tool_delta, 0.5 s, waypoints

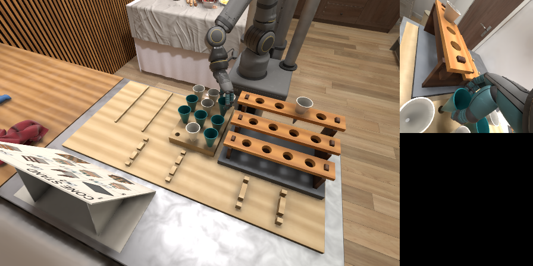R 95 492 563, 0 100 0, 30 0 -95, 42, tips 13 10 105, 18 65 105, 3 64 106. Base. Camera 636, 1 77 64, 100 -1 0

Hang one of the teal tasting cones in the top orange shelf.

R523517370500500500483t501513499i499492499m500495499 B500500500
